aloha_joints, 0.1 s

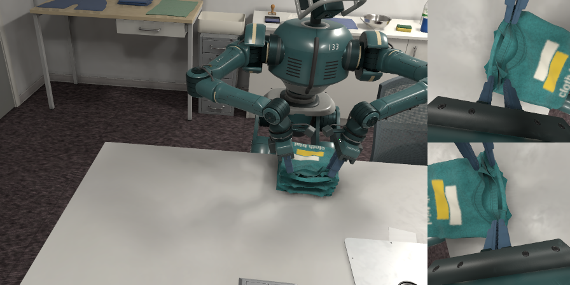R joints 82 32 -85 90 -83 79 -35, 481 -71 814, -8 30 -95, 100 5 -7, 2. L joints 98 30 -106 95 -75 63 -28, 473 57 813, -2 -29 -96, -100 -3 3, 21. Torso joints 268. Base. Camera 1613 -212 1559, -86 -7 -51, -11 99 3
[1.712, 0.530, -1.858, 1.659, -1.303, 1.098, -0.489, 0.19, 1.440, 0.560, -1.484, 1.577, -1.452, 1.376, -0.617, 0.02, 0.268, 0.000, 0.000, 0.000]

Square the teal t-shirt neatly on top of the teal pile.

[1.704, 0.518, -1.852, 1.622, -1.294, 1.106, -0.514, 0.29, 1.440, 0.560, -1.484, 1.577, -1.452, 1.376, -0.617, 0.03, 0.268, 0.000, 0.000, 0.000]
